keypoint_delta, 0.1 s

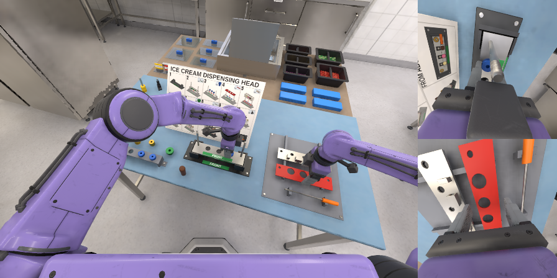R 387 647 288, 0 100 0, -30 0 -95, 72. L 84 637 380, 5 100 -2, -30 0 -96, 27. Base. Head 0 55. Camera 694, 0 82 58, 100 0 0

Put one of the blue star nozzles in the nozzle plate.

R500500500 L498501500498500489506500512 B500500500 E500499
